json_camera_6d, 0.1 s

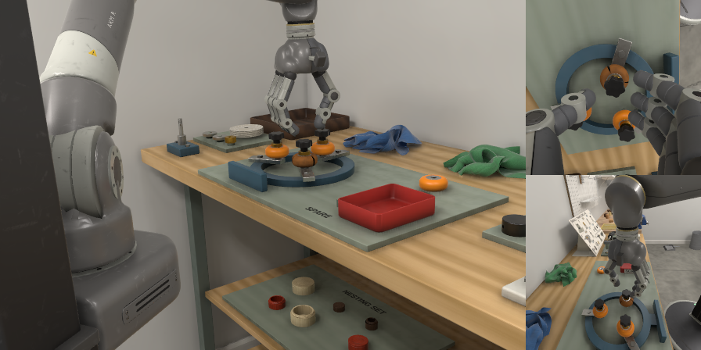R 89 -116 1248, 6 96 28, -96 13 -26, 46, tips 0 -36 176, 30 33 178, 0 33 178, -30 33 178. Base. Camera 390, -6 -96 -28
{"arm": {"position": [0.089, -0.116, 1.248], "rotation": [0.286, 0.251, -0.925, -0.957, 0.134, -0.259], "gripper": 0.046, "thumb": [0.000, -0.036, 0.176], "index": [0.030, 0.033, 0.178], "middle": [0.000, 0.033, 0.178], "ring": [-0.030, 0.033, 0.178]}, "base": [0.000, 0.000, 0.000]}

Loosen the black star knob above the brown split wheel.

{"arm": {"position": [0.089, -0.112, 1.249], "rotation": [0.285, 0.251, -0.925, -0.957, 0.133, -0.259], "gripper": 0.046, "thumb": [0.000, -0.036, 0.176], "index": [0.030, 0.034, 0.178], "middle": [0.000, 0.034, 0.178], "ring": [-0.030, 0.034, 0.178]}, "base": [0.000, 0.000, 0.000]}
